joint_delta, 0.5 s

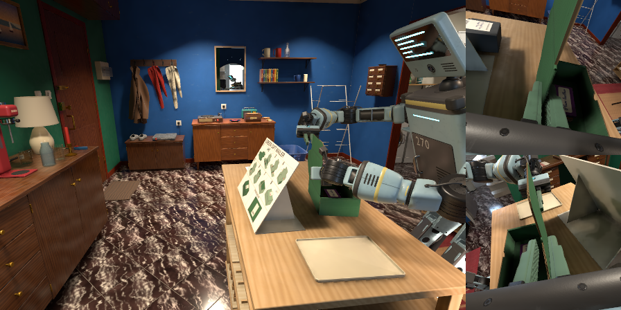R joints 98 47 -82 82 -33 57 -77, 560 -135 1067, 1 93 -38, 100 -1 0, 15. L joints 76 38 -59 81 -55 60 -72, 550 94 987, -1 -93 -38, -100 0 1, 7. Torso joints 463. Base. Camera 786 1101 1351, 12 -95 -28, -99 -12 -1

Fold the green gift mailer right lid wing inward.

R445483504405518551401485 L502501500503499498503493
